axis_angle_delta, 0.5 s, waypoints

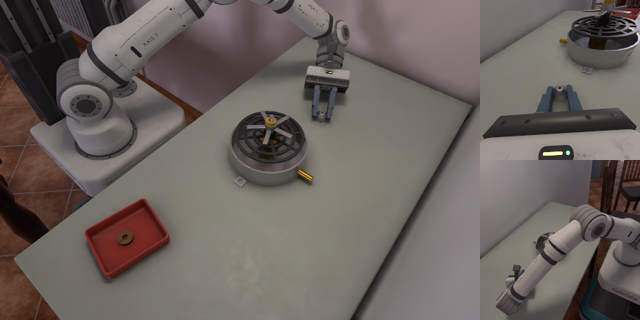R 475 404 17, 44 -75 -49, -87 -50 0, 26. Camera 719 -205 604, -40 47 -79, 75 66 1

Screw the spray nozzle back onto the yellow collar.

position: 0.0 -0.1 0.0; rotation: 0.93 0.37 -0.03 0.2; gripper: 4.2
